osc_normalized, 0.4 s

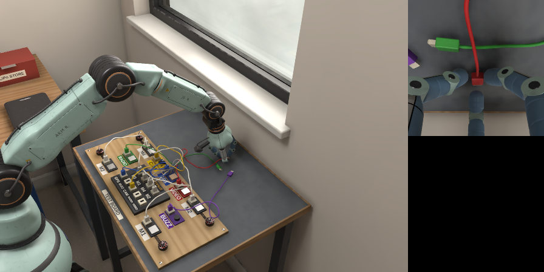R 599 -268 22, 26 -10 -96, 75 64 14, 22, tips 0 -19 146, 16 10 146, -16 10 146. Base. Camera -310 -828 934, 64 46 -61, 59 -81 0

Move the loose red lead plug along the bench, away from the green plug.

[0.000, -0.005, -0.025, 0.000, 0.000, 0.000, 0.69, 0.000, 0.000, 0.000, 0.000, 0.000, 0.000, 0.000, 0.000, 0.000, 0.000, 0.000, 0.000]
